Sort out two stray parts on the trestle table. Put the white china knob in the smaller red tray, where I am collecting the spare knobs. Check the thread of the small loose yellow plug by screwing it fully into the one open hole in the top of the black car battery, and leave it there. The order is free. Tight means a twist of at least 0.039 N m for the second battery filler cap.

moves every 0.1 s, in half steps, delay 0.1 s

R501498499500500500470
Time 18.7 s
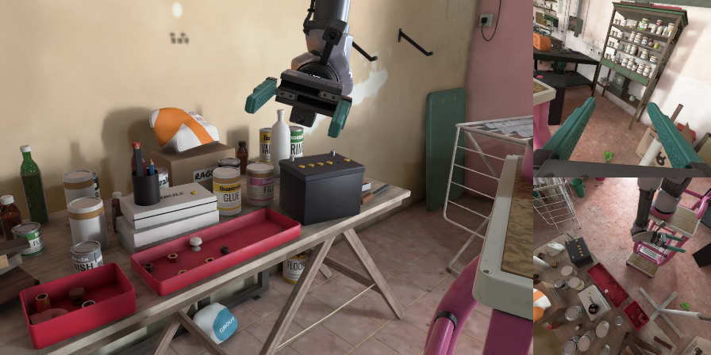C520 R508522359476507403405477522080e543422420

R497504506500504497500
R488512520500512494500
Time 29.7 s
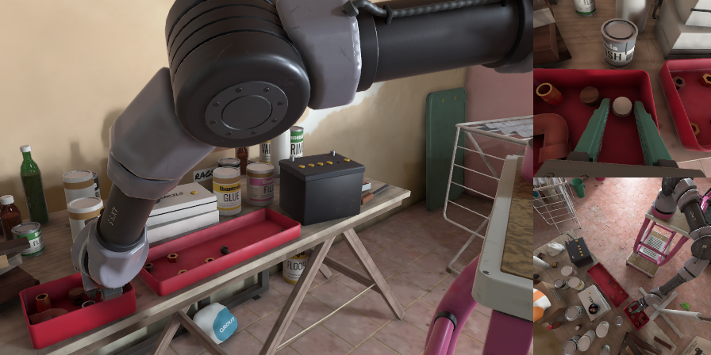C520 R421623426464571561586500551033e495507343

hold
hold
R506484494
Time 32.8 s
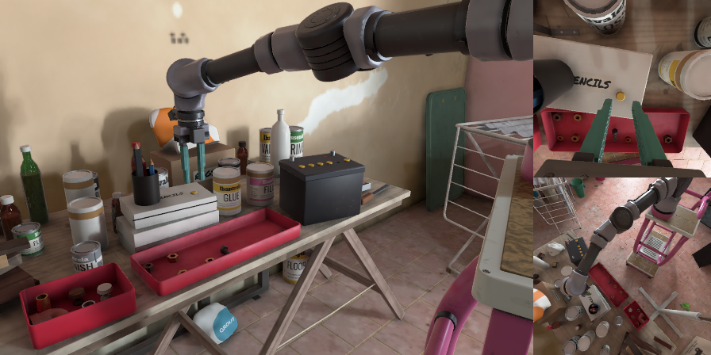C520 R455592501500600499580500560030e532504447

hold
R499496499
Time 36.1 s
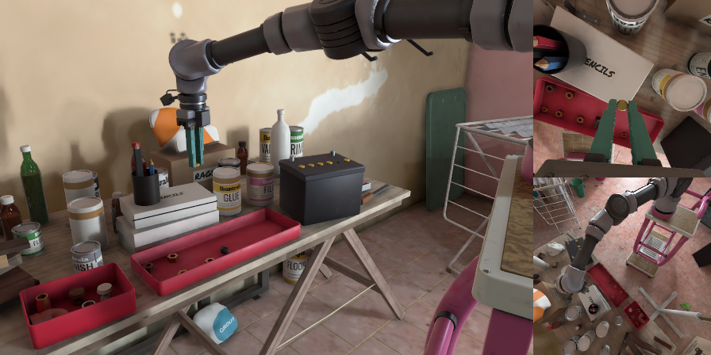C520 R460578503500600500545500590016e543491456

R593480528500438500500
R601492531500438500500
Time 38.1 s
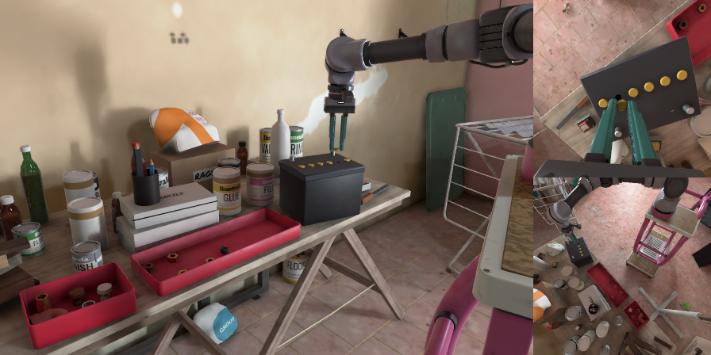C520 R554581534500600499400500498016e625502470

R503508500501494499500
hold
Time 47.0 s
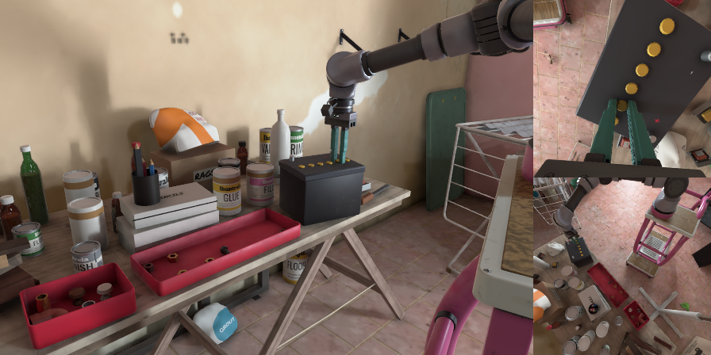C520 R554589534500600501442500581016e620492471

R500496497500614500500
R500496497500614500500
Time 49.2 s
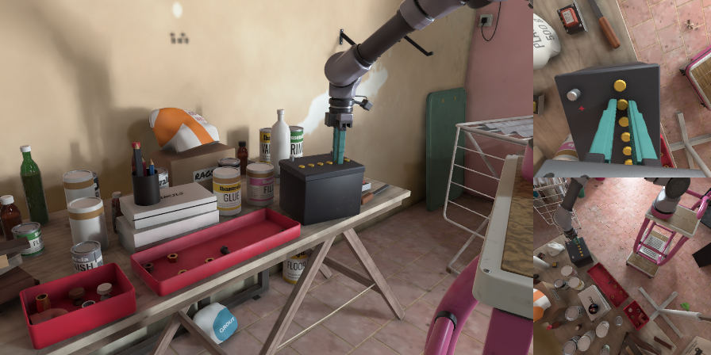C520 R554589534500600500523500403016e604471470

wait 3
R504496499
hold
hold
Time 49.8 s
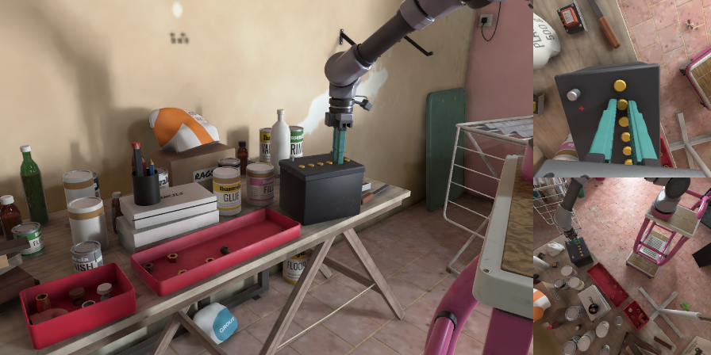C520 R554589534499600500523500403016e604471470

R500496497500500500500
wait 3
R500496497500500500510
R501496499500500500503
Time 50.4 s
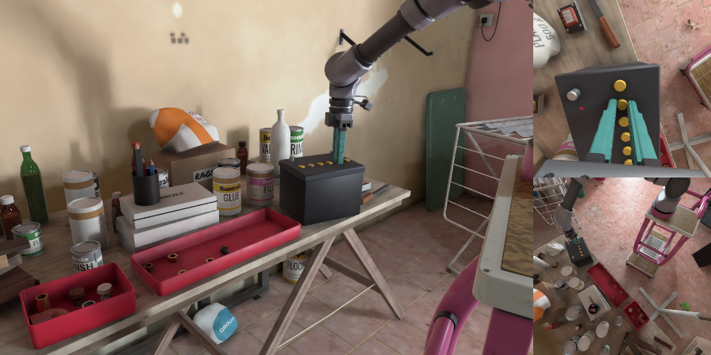C520 R554589534499600500524500403016e604471470

R501492499500502500500
R503480497
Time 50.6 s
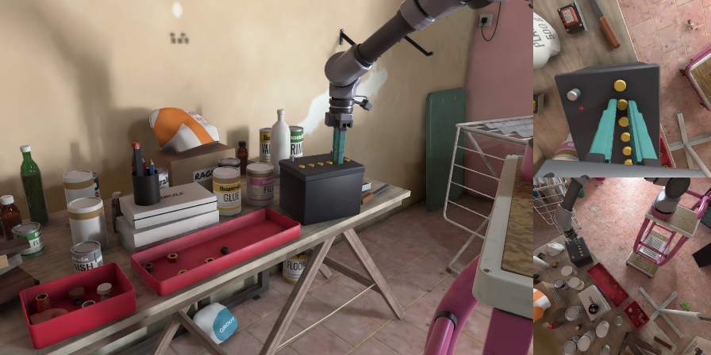C520 R554588534500600500523500403020e604471470

R503464497500502500524
R503450497
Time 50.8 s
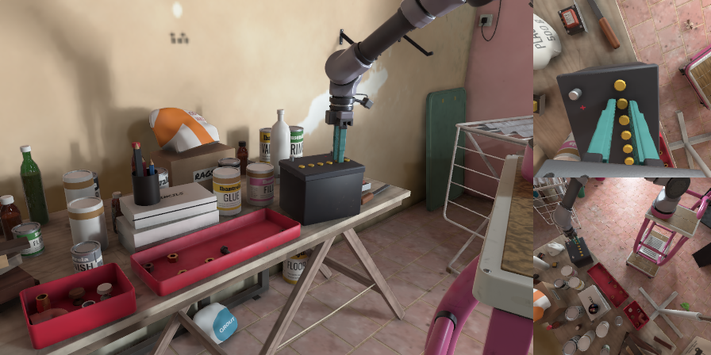C520 R554586534499600499523500403019e604469470

R501440499
R500436497
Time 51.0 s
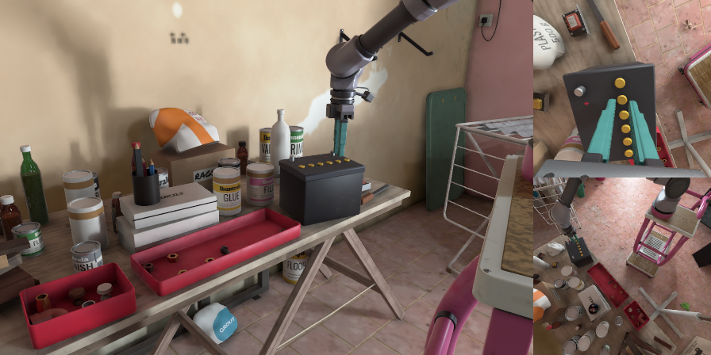C520 R554580534500600500522500403019e605465469

R499440499
R500452497e507480493
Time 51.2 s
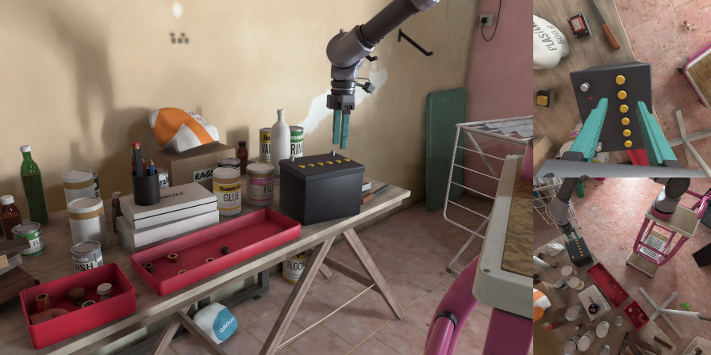C520 R554574534500600500522500403050e605461467

R500466497e513492496
Re511500500
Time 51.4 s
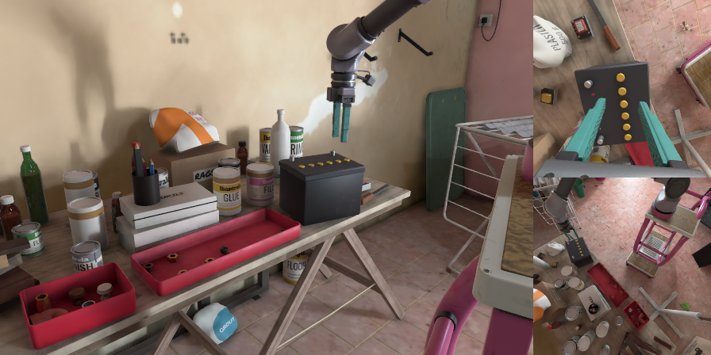C520 R554570534500600500523500403050e606460467

hold
R500496497
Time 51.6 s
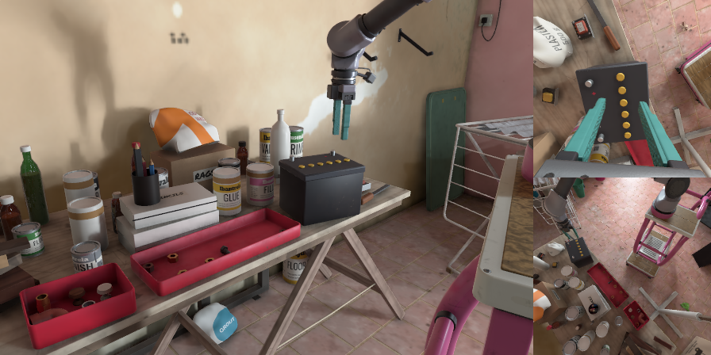C520 R554570534499600499522500403050e607460467

hold
hold
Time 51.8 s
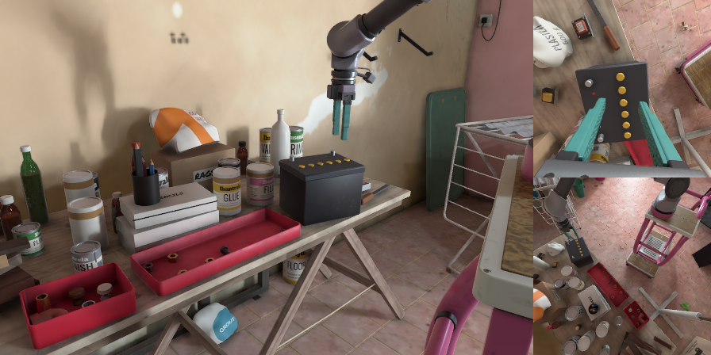C520 R554570534500600499522500403050e607460467

hold
R501498499
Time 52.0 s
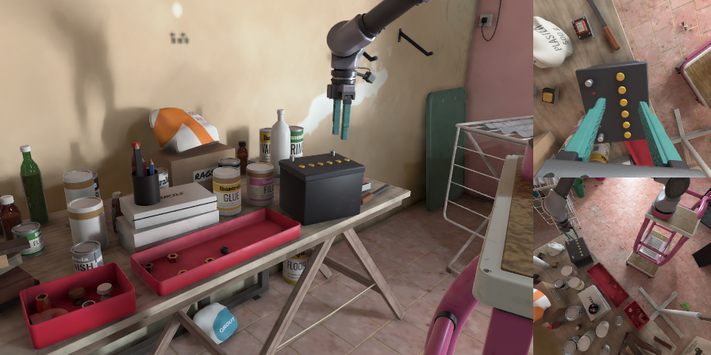C520 R554570534500600499522500403050e607460467

hold
hold
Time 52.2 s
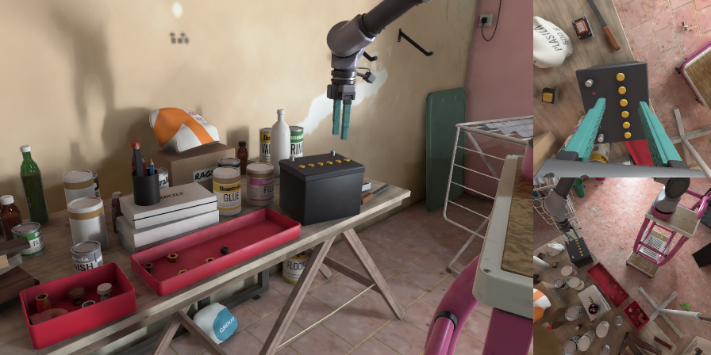C520 R554570534500600499522500403050e607460467

hold
hold
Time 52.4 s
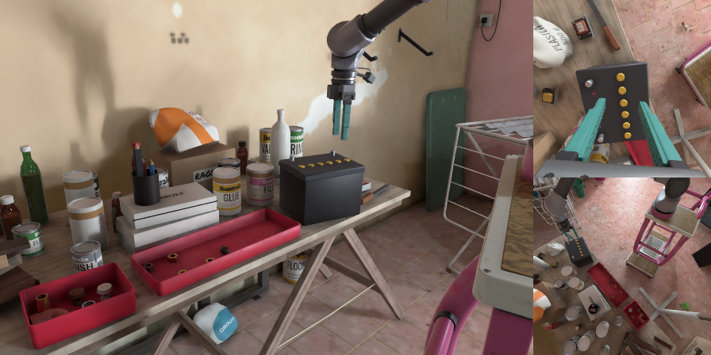C520 R554570534500600499522500403050e607460467

hold
hold
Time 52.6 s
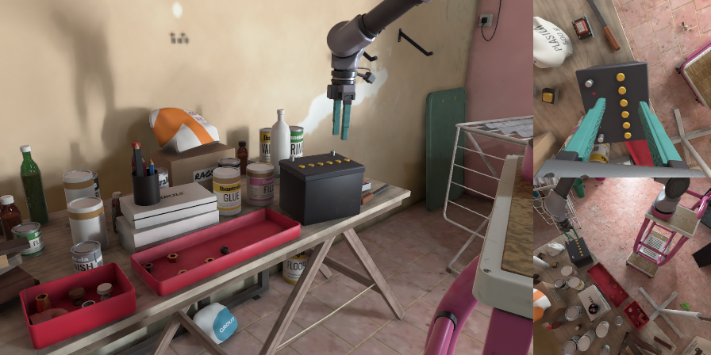C520 R554570534500600499522500403050e607460467

done
